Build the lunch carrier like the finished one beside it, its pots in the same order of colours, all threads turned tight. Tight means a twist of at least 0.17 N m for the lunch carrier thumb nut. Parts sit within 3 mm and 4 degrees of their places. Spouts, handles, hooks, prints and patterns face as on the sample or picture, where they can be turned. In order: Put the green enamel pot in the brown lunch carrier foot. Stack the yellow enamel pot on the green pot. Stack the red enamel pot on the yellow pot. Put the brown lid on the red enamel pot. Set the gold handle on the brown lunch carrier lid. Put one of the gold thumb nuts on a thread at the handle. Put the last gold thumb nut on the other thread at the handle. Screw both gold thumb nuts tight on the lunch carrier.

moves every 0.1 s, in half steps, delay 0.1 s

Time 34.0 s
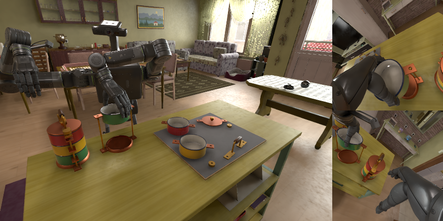C525 R363559416500600500556500417096t515488623i521606624m504606625r487607622l472604602e297563459 L441583415499600498420500560096t515516620i521386619m504388623r488392621l471394601e491525470

hold
L500508502
L500522502
L502542502
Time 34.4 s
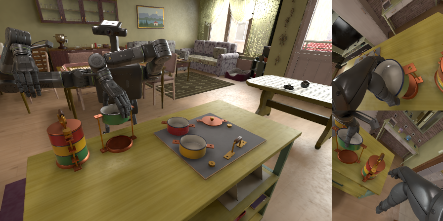C525 R363559416500600500556500417096t515488623i521606624m504606625r487607622l472604602e297563459 L441584415499600498420500560096t516516620i521387619m504388623r487393621l471394601e491525469

L502558502
L501570504
L501574504t496484503m501513501r501506502e507554475
L502576502502500500500e506566471
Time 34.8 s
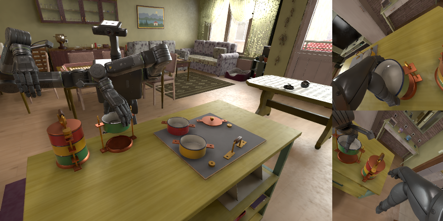C525 R363559416500600500556500417096t515488623i521606624m504606625r487607622l472604602e297563459 L441596415499600498420500560096t516516620i521387619m504388623r487393621l471394601e491531466

L500574502e509574473
L500562502i500517506m501513502r501504501e504564478
L499548504e501554484
L501534504e502544488
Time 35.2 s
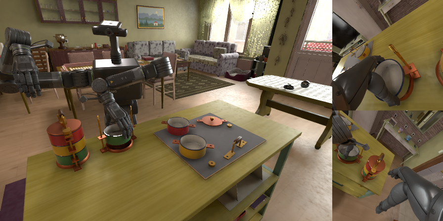C525 R363559416500600500556500417096t515488623i521606624m504606625r487607622l472604602e297563458 L441611415498600499420499560096t516516620i521387619m504388623r487392621l471394601e493545461

L502516502e505528495
L502506502
hold
Lt496484503i499519506r501506501
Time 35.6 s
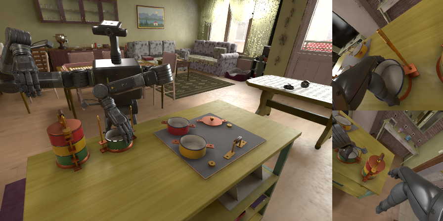C525 R363559416500600500556500417096t515488623i521606624m504606625r487607622l472604602e297563459 L441616415498600499420499560096t515516620i521386619m505388623r488392621l471394601e494551460

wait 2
Lt498492502i499509503m500506501r501503501
Lt501500500i500500501m500500501r500500501
Lt500501499i500499499m500499499r500499500l500499499
Lt500502499i500500499m500499499r500499499l500498498
Lt499502499i500500499m500498498r500498498l500497498
